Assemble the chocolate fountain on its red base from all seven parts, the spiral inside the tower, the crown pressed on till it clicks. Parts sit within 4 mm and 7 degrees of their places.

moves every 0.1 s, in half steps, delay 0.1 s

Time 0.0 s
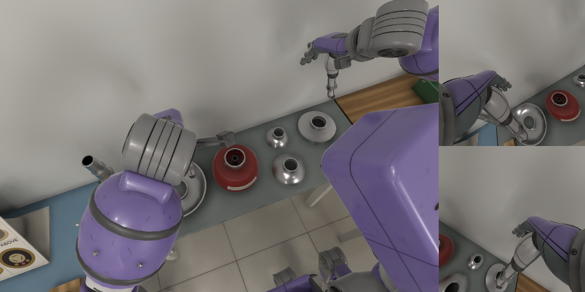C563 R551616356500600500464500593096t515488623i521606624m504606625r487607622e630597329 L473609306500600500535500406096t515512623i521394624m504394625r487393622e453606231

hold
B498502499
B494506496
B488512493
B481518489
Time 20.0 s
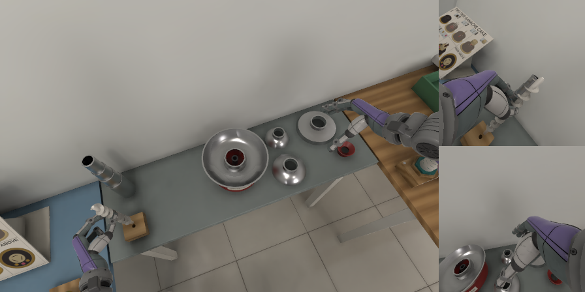C563 R559637332435576504506500600096t515488623i521606624m504606625r487607622e639626255 L418652282528534590595500470006t514465624i524445626m507444625r490459559e422635157

L565432541500514500500
L573436547500518500500
L577444549500520500500
L581450553500520500500
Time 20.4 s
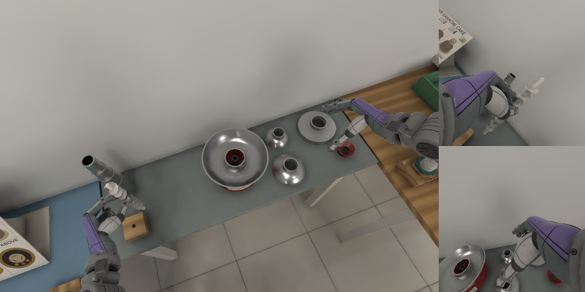C563 R559637332435576504506500600096t515488623i521606624m504606625r487607622e639626255 L435636293540534585591500458006t514465624i524445626m507444625r490459559e420629169

L581458553500518500500
L585464555500518500500
L588470557502520501500
L590478557502520501500e513466577
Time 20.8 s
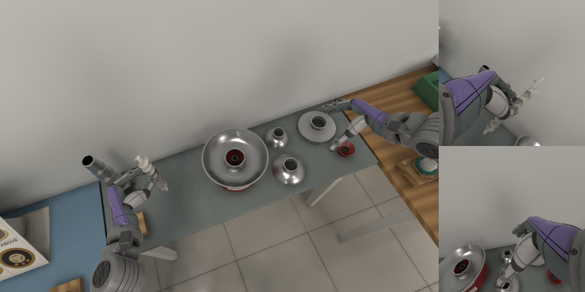C563 R559637332435576504506500600096t515488623i521606624m504606625r487607622e639626255 L452629302550535579585500447006t514465624i524445626m507444625r490459559e420625180

L588486557500520500500
L590490557500520500500t502493499i499503499m499503499
L591502560500520500500
L589508559501518498500e531486581
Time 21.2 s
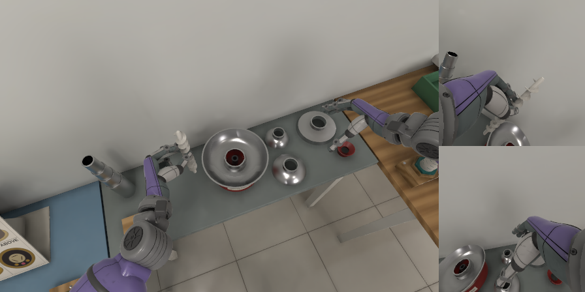C563 R560637332435576504506500600096t515488623i521606624m504606625r487607622e639626255 L474627316563535570574500433006t515465625i524445626m506444625r490459559e425618202

L587516556501518498500e533488575
L582522551500516500500
L566524544500512500500
L552524535500508500500
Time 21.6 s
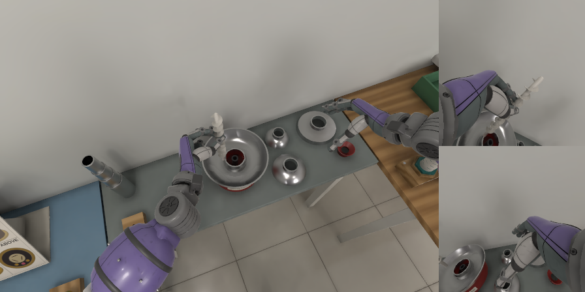C563 R560637332435576504506500600096t515488623i521606624m504606625r487607622e639626254 L492631327571534562566500425006t515465625i524445626m506444625r490459559e433617217

L534518522
L521512512
L511506505
hold
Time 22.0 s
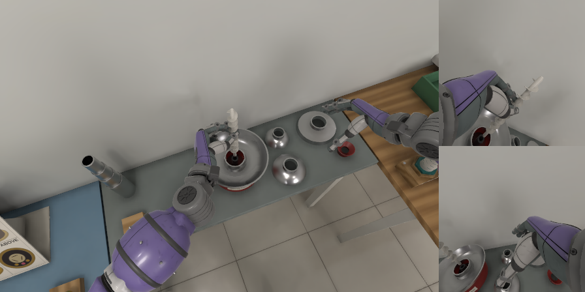C563 R560637332435576504506500600096t515488623i521606624m504606625r487607622e639626254 L498634330572534561565500424006t515465625i524445626m506444625r490459559e436619221

L500500500
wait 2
L499508502497500501500
L499518502
L499522502497500501500
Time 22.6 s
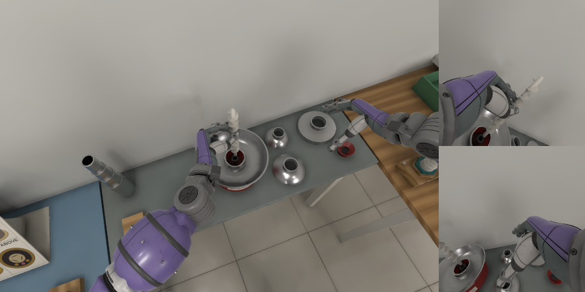C563 R560637332435576504506500600096t515488623i521606624m504606625r487607622e639626254 L498635330571535561565500424006t515465625i524445626m506444625r490459559e436619222

L498520499e500498500
L500518500
L500518500
L500522500
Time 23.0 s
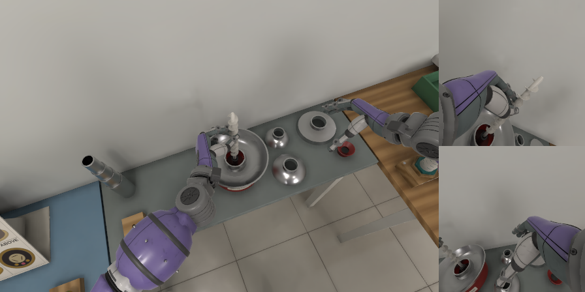C563 R559637332435576504506500600096t515488623i521606624m504606625r487607622e639626254 L498639330571536560565499424006t515465625i524445626m506444625r490459559e436620222

L500524500t500493498m500502499
L500522500
L500520500
L500510500
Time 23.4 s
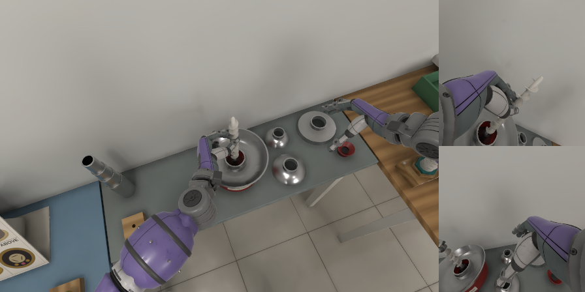C563 R560637332435576504506500600096t515488623i521606624m504606625r487607622e639626254 L498644331571536560565499424006t515465625i524445626m506444625r490459559e436623222

hold
hold
Lt500495498i500503499m500502499
Lt500498500i500501500m500501500
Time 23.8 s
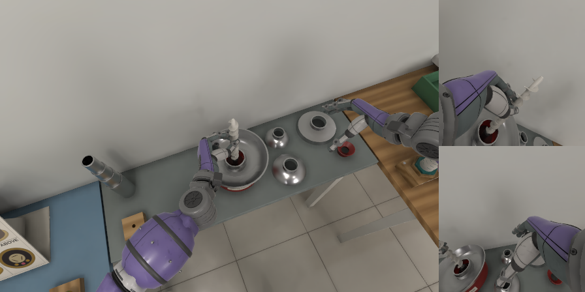C563 R560637332435576504506500600096t515488623i521606624m504606625r487607622e639626254 L498645331571536560565499424006t515465625i524444626m506444625r490459559e436624222

Lt500501500i500499500m500499500
Lt500501500i499499500m500498500
Lt500502500i500498500m500498500
Lt500502500i500497500m500497500
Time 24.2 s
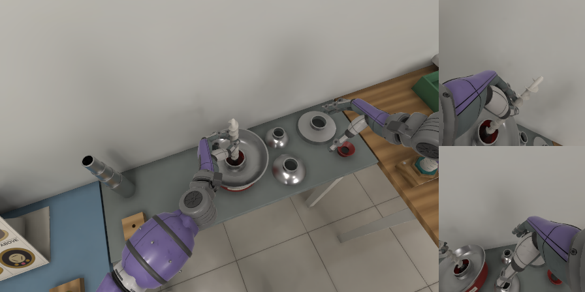C563 R560637332435576504506500600096t515488623i521606624m504606625r487607622e639626254 L498645331571536560565499424009t515466625i524443626m506442625r490459559e436624222

Lt500505500i500493500m500495500r500500501
Lt500509500i500489500m500490500r500501504
Lt500510499i500488499m500489500r500501505
Lt501506499i500492499r500501504
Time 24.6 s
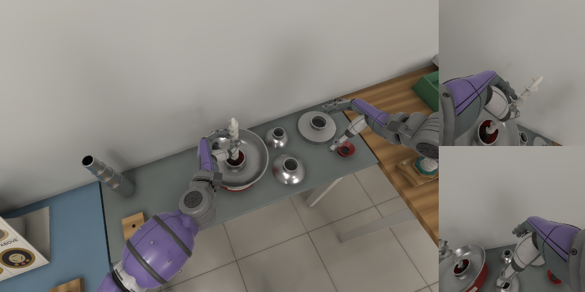C563 R560637332435576504506500600096t515488623i521606624m504606625r487607622e639626254 L498645331571536560565499424024t514473625i524434626m506434625r490459562e436624222

Lr500500503
Li500499500
hold
hold
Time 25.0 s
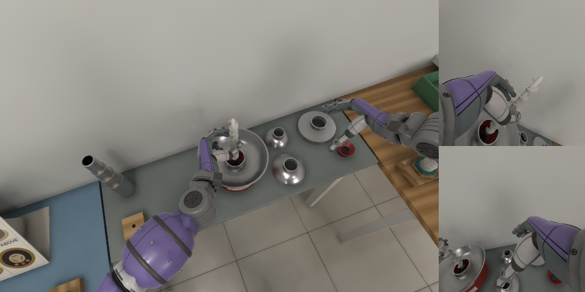C563 R560637332435576504506500600096t515488623i521606624m504606625r487607622e639626254 L498645331571536560565499424034t515477624i524428625m506429625r490460566e436624222

hold
hold
L485500489
L470498475
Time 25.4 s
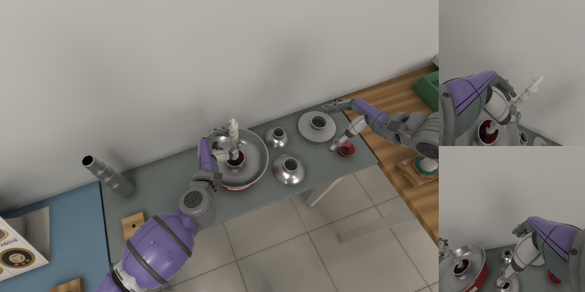C563 R560637332435576504506500600096t515488623i521606624m504606625r487607622e639626254 L497645330571536560565499424034t515478624i524428625m506429625r490460566e435624221

L457496465
L449500459499498502500t500504500i500497500m500497500
L433520458497492501500t500509500i500492500m500491500e468502441
L422538459497484501500t500514500i500487500m500486500
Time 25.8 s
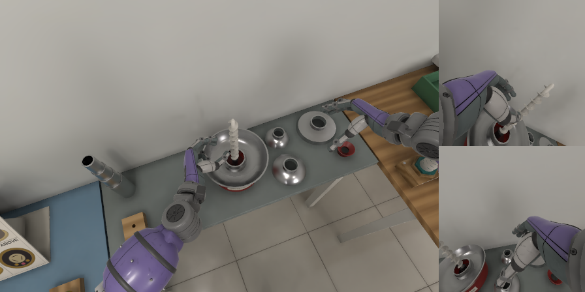C563 R560637332435576504506500600096t515488623i521606624m504606625r487607622e639626254 L487645323570536561566499425038t515480624i524426625m506427625r490460566e430624214

L409542458497476503500i500489500
L407536459495470502500t500507500
L405526458495466502500
L405518458494466504500e486504449
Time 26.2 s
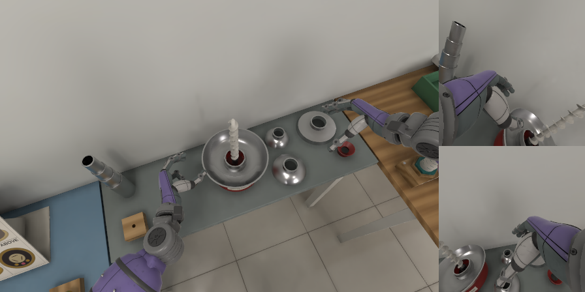C563 R559637332435576504506500600096t515488623i521606624m504606625r487607622e639626254 L467654314556539573579498439063t515492624i524414625m506414625r490460566e424628201

L404512460494468504500e488498450
L400508458495468502500e490496451
L402502459495466502500
L400496458494466504500
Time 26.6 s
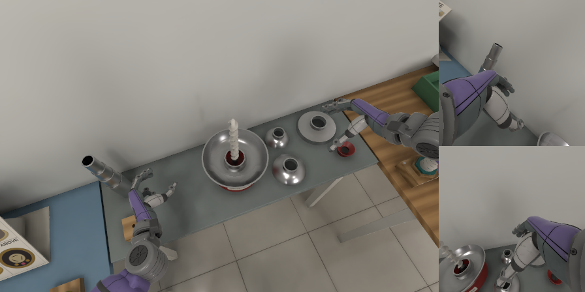C563 R560637332435576504506500600096t515488623i521606624m504606625r487607622e639626254 L444656305536544583592498461064t515493624i524414625m506414625r490460566e421629189

L404492460494468504500
L403488462495466502500
L407486463495468502500
L410484465497470503500
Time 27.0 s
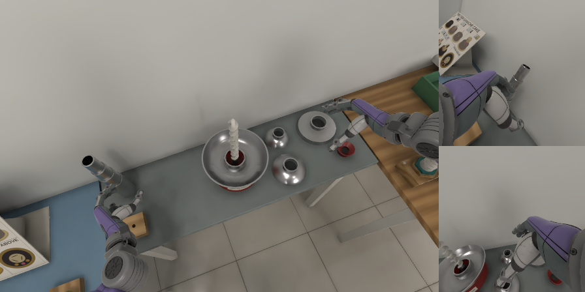C563 R560637332435576504506500600096t515488623i521606624m504606625r487607622e639626255 L420654296511548587599499488064t515493624i524414625m506414625r490460566e420629179

L422482468497476503500
L438484476497486501500
L456488486499492502500
L471494491
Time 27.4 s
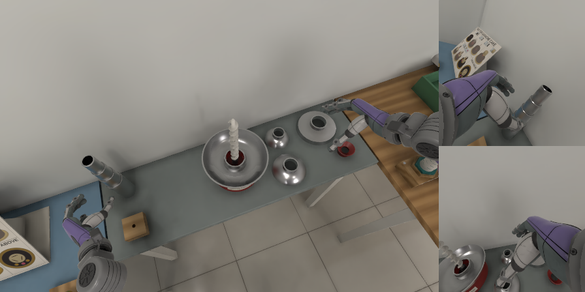C563 R560637332435576504506500600096t515488623i521606624m504606625r487607622e639626255 L406651291500550587600500500064t515493624i524414625m506414625r490460566e420629176

L486498496
hold
hold
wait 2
L501504521
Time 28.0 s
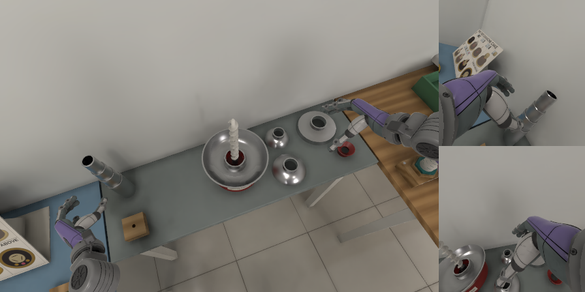C563 R560637332435576504506500600096t515488623i521606624m504606625r487607622e639626255 L403651290499550587600500501064t515493624i524414625m506414625r490460566e420629175

L500510542t500496500i500503500m500503500
L501514555i500501500m500501500e501492555
L499516559t500489500i500505500m500505499r500500499e505492560
L499510550t500497500m500503500r500500501e506492554
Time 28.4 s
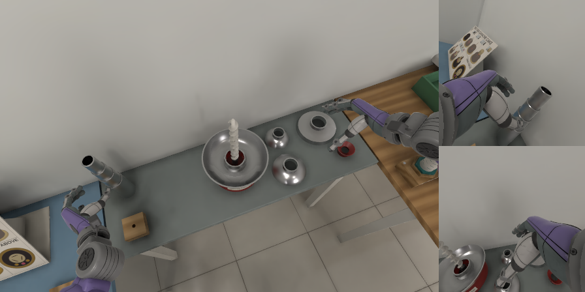C563 R559637332435576504506500600096t515488623i521606624m504606625r487607622e639626255 L403653300499550587600500501059t515489624i524416625m506416625r490460566e420628182

L499512544t500493500i500504500m500504500r500500499
L499508539t500502500i500501500m500501500r500500501
L500510538t500499500i500503500m500502500
L500508533t500497500i500505500m500505500
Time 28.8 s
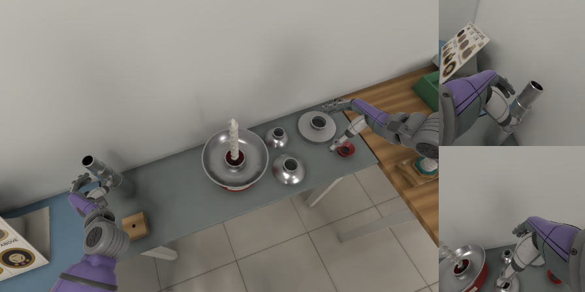C563 R559637332435576504506500600096t515488623i521606624m504606625r487607622e639626254 L403655309499550587600500501050t515485624i524420625m506420625r490460566e422627192

L500506524i500505500
L499504513t500496500i500505500m500505500
Lt500498500i500501500m500501500r500500499
Lt500491499i500504499m500504499r500500498
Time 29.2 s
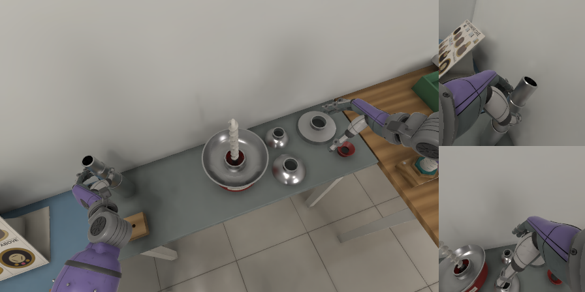C563 R560637332435576504506500600096t515488623i521606624m504606625r487607622e639626254 L403656314499550587600500501040t515481624i524426625m506425625r490460566e423628198

Lt501483497i499508499m500507498r500500497
Lt501480495i499510498m500510497r500500497
Lr500500497
Lt501480495i499511498m500511497r500500497
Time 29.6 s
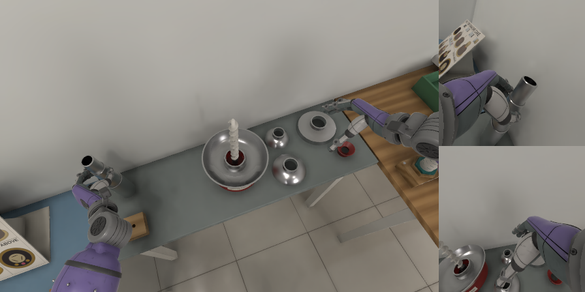C563 R560637332435576504506500600096t515488623i521606624m504606625r487607622e639626254 L403656314499550587600500501036t515478624i524427625m506426625r490460563e423628198

Lr500500497
Lr500500497
Lr500499497
L500496500
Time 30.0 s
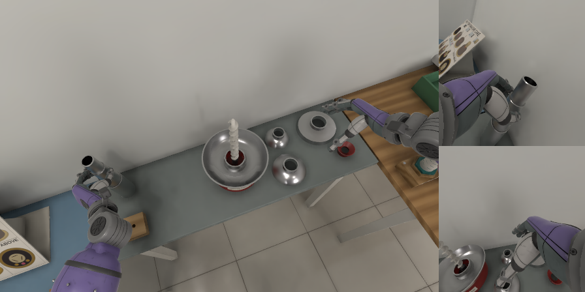C563 R560637332435576504506500600096t515488623i521606624m504606625r487607622e639626254 L403656314499550587600500501036t515478624i524428625m506427625r490459559e423628198

L500482500
L503464499t502480495r500499498
L517446501500502500500
L535434505500504500500
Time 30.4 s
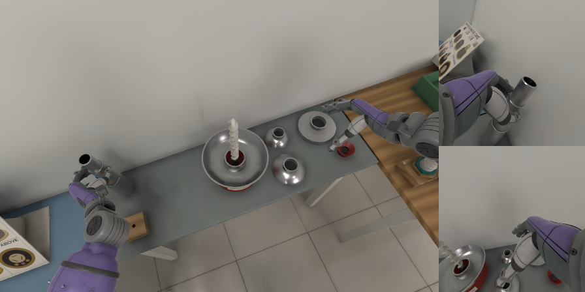C563 R559637332435576504506500600096t515488623i521606624m504606625r487607622e639626254 L404650314500550587600500500036t514478624i524428625m506427625r490458556e423626198

L553426509500510500500e502474505
Re500500500 L563422512500516500500e504470506
L567420511500520500500e506470507
L567424511500522500500
